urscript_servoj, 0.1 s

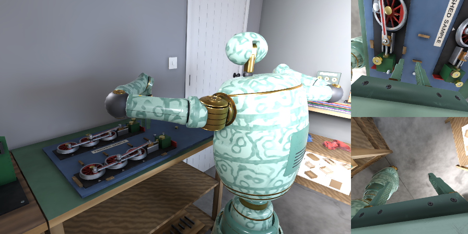R joints 106 135 -77 131 144 -130 -121, 169 -530 132, 2 -2 -100, -27 -96 2, 98. L joints 108 50 -90 109 -123 115 -71, 482 232 113, 0 1 -100, 100 -3 0, 30. Torso joints 258. Base. Camera -324 817 508, 67 -66 -33, -70 -72 1
servoj([1.8452, 2.3546, -1.3491, 2.2918, 2.5090, -2.2603, -2.1124]) # right
rq_move(29) # right
servoj([1.8851, 0.8758, -1.5747, 1.9079, -2.1398, 2.0062, -1.2308]) # left
rq_move(185) # left
set_torso([0.258])
set_base([0.000, 0.000, 0.0000])

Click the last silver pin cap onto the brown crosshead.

servoj([1.8454, 2.3551, -1.3488, 2.2919, 2.5100, -2.2602, -2.1126]) # right
servoj([1.8385, 0.6994, -1.5702, 1.7899, -2.1615, 1.9614, -1.1594]) # left
set_base([0.000, 0.000, -0.0001])
